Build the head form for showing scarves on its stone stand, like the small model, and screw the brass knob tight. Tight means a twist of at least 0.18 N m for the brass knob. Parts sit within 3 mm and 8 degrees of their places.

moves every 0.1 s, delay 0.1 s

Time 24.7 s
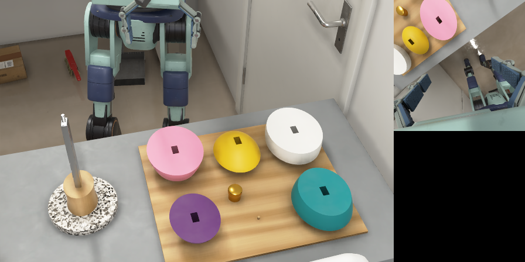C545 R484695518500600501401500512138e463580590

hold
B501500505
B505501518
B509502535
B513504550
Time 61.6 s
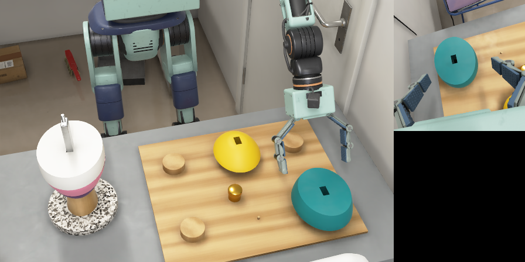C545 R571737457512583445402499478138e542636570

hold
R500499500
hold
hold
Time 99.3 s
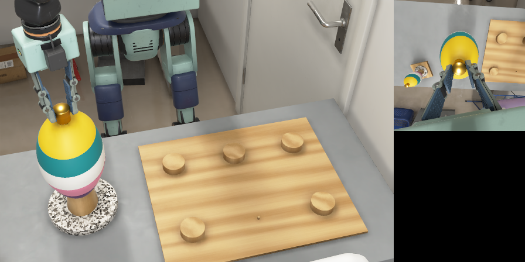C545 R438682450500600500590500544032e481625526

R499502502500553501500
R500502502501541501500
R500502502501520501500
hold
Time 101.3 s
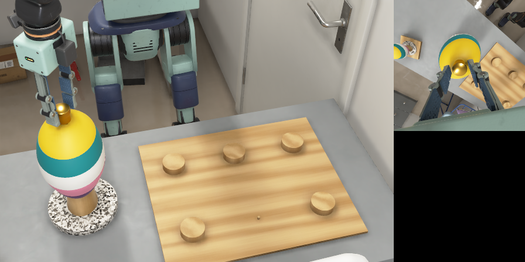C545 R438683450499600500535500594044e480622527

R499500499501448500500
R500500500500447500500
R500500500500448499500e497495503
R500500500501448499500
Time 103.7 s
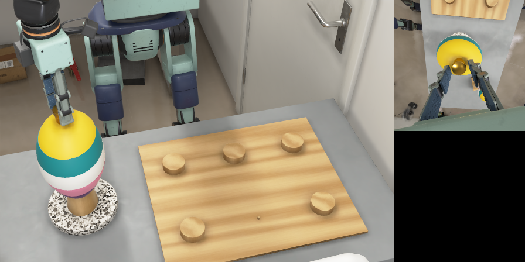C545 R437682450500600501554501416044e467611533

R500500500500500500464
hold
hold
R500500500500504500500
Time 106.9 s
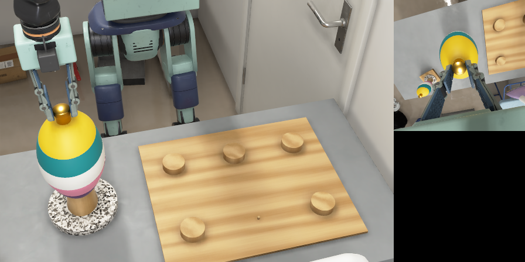C545 R438682450501600500599499516032e481626525

R500502502501531501500
R500502502501510501500
hold
R500502502501500501500
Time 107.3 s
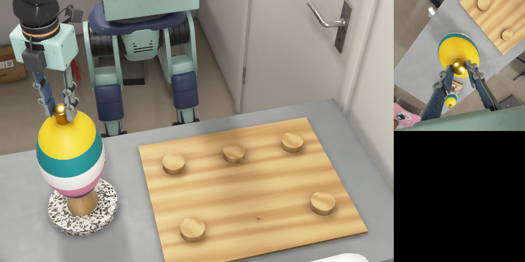C545 R437682450501600500595499470032e481627524

R500502502501500501512
hold
hold
R500500500
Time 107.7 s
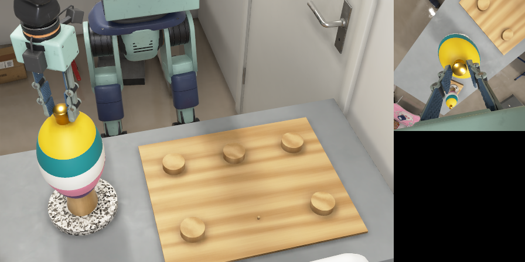C545 R438683450500600501595500469044e481628524

R500499500500496501500
R500499500500478500500e501499500
R500499500500458499500
R499500500500450499500
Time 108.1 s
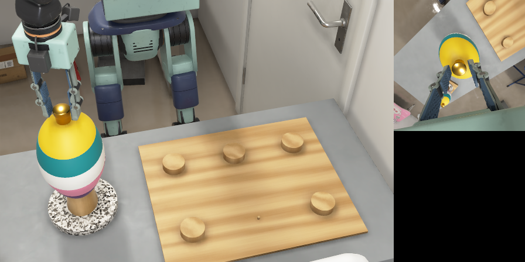C545 R438683450500600501600500493044e482627525

R499500500500448500500e498495502
R500500499500447500500
R500500499501447500500
R500499500501448499500
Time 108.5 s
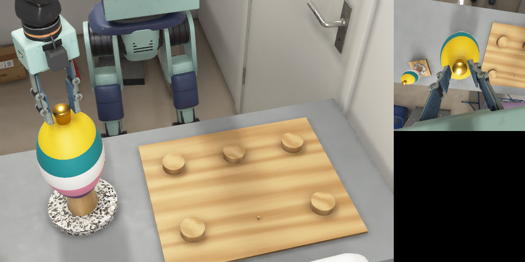C545 R438683450500600500575500566044e481625526

R500499500500447499500e497494502
R500499500500447499500
R500500500500447500500
R499500500500449500500e497495502
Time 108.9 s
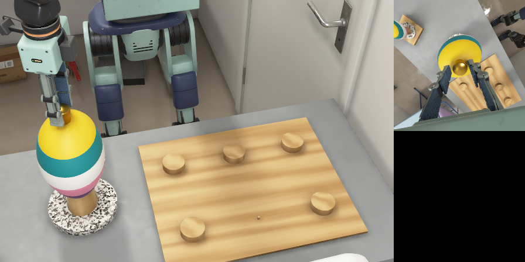C545 R438683450500600501505499600044e479622527

R500500500500447500500
R500500500501447500500
R500500500501448499500
R499499500500447499500e495494502
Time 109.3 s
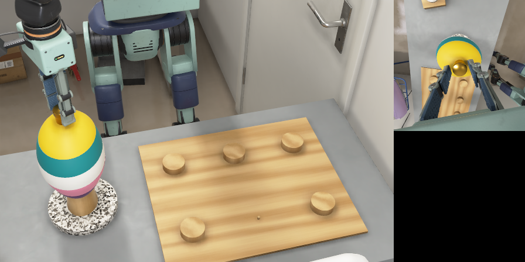C545 R438683450499600501432499573044e477619528

R500500500500448500500
R501500500501448500500
R500500500501448500500
R499500500500448499500e495495502
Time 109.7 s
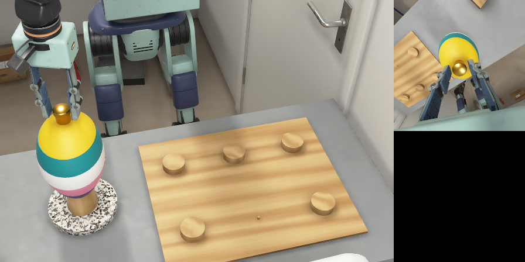C545 R438683450500600501400499502044e475617529

R500500500500448499500
R500499500500447500500
R499499500500447500500
R500500500501448500500
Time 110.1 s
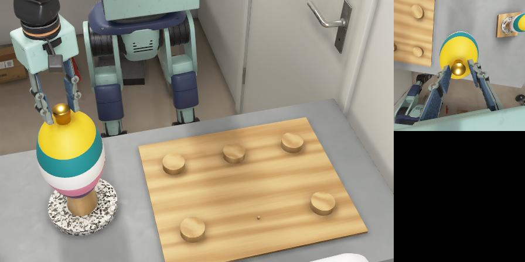C545 R437682450500600500429500430044e472614531

R500500500501448500500e495498501
R500500500500448500500
R500500500500448499500
R500500500500449499500
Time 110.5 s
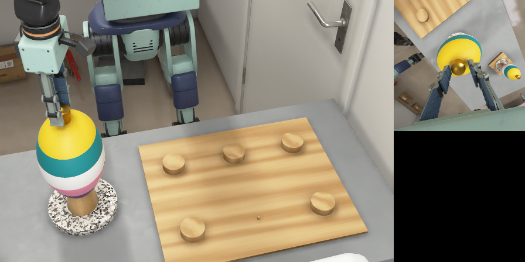C545 R438683450500600501501501400044e469612532

R499500499500451500500
R500500500500469500500
R501500500500489500500
R500500500
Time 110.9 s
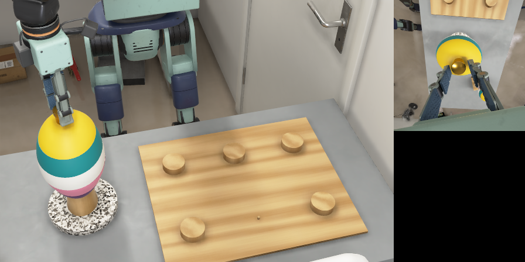C545 R437683450500600500554500416044e466611533

R500500500500500500460
R500500500500500500460
R500500500500501500460
R500500500500501500466
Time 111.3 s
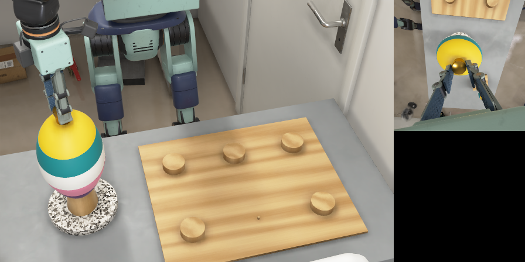C545 R437683450500600501555501416033e466611533

hold
hold
R500500499500503500500e504503498
R501500500500522500500
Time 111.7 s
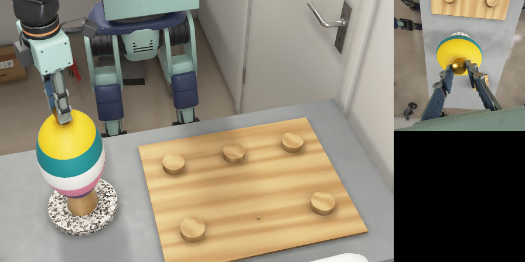C545 R437683450500600501554501416032e466611533

R501500500500542500500
R501500499500551500500
R501500499499552501500
R501500498499552501500e510505497
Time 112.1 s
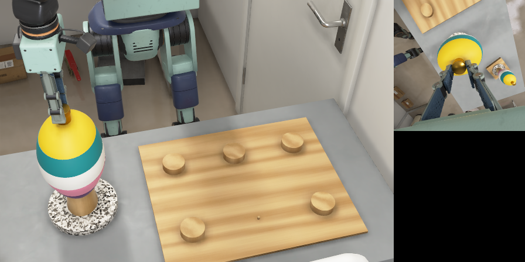C545 R437683451500600501494501400032e468612532

R501500498499552501500
R501500497499553501500
R501500497499553501500
R501500497498553501500
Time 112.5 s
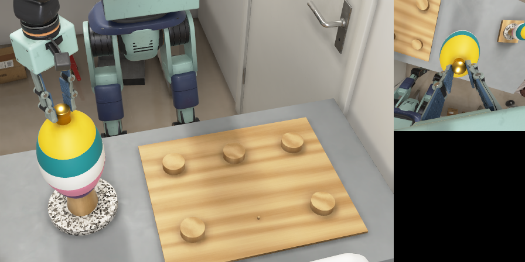C545 R437683451500600502425501434032e471614531

R500500496498553501500e510506497
R500500496498553502500
R500500496499553502500
R499501497499552502500
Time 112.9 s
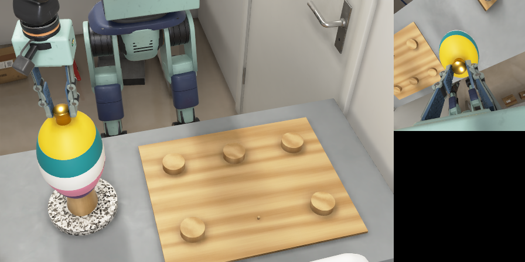C545 R438683451501600502400501507032e474617529

R499501496499553502500
R498501496499554503500e509508497
R498501497499553503500e510508496
R498501498500553502500
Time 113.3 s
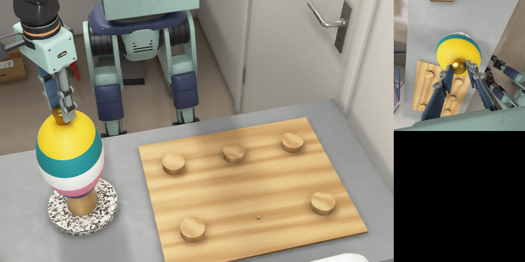C545 R438682451501600501436500577032e476619528

R497501498500552502500
R497501498501553502500
R497501499501554502500e505510495
R497501499500553502500
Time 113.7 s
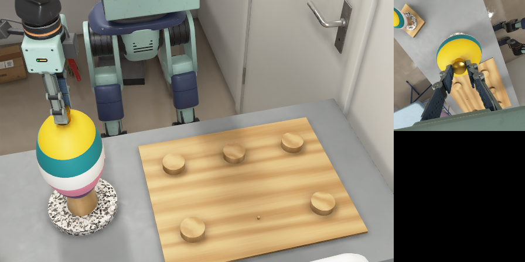C545 R438683450501600500510500600032e479621527

R497501499500553502500
R497501500500554501500
R497501500500554501500e502509496
R497501501500554501500
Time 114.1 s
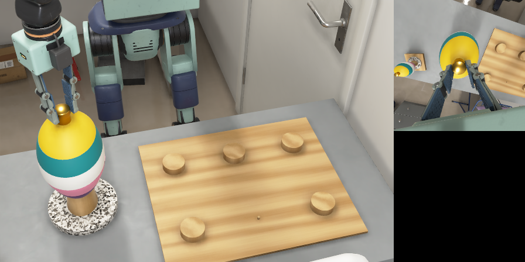C545 R438683450500600501578499563032e480624526

R499501500500554501500
R499501499499555501500e505508497
R499501500500552501500
R499501500500532501500
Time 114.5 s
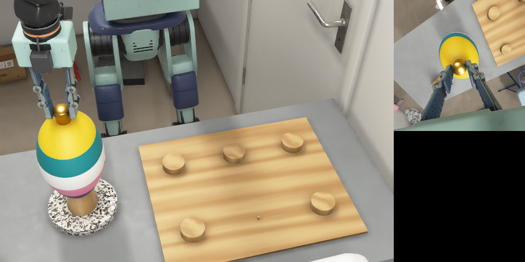C545 R438683450500600500599500489033e481627525

hold
hold
R500500500500502500500
hold
R500500500500502500518
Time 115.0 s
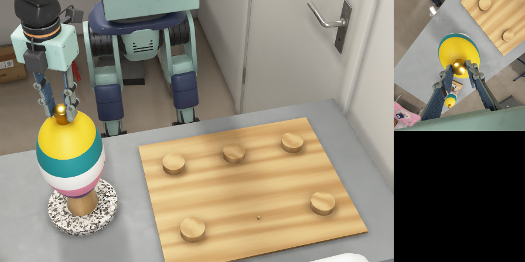C545 R437683450500600500596500472032e482628524

hold
hold
hold
R500499500500500500507
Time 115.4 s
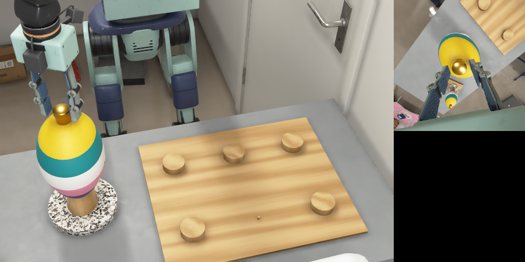C545 R437683450500600500595500470050e482628524

R500489501
R500478503500500500513
R502471512
R504472523500500500513
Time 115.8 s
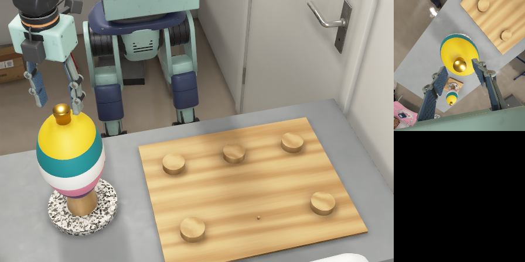C545 R437676451500600500595500470068e480626525

R506480535e529481520
R506488541501500500506
R505494535
R503496524
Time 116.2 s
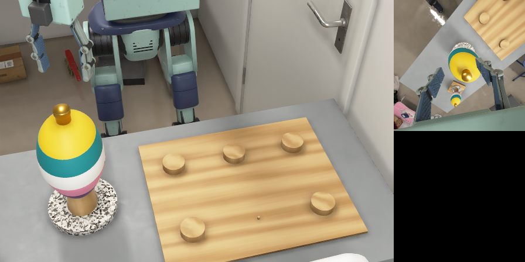C545 R440668466500600500596500470080e491617533

R501498513
R501500504
hold
hold
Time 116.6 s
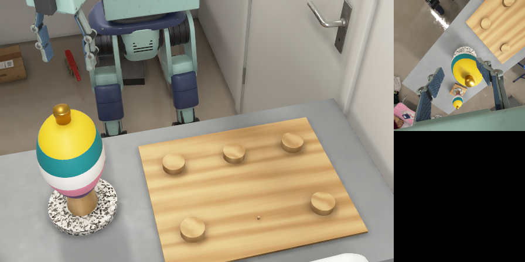C545 R441668471500600501596500470080e496614537

hold
hold
hold
hold
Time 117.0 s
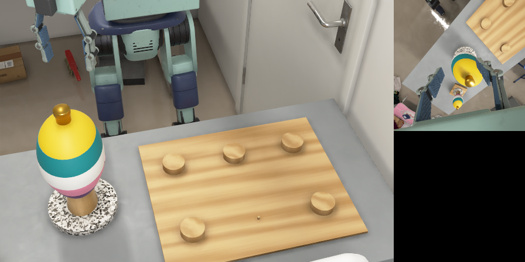C545 R441668471500600501596501470080e496615537

hold
hold
hold
hold
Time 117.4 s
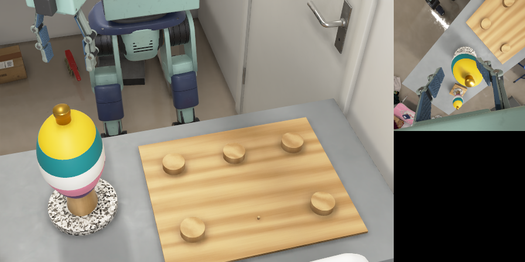C545 R441668471500600501596500470080e496615537

done
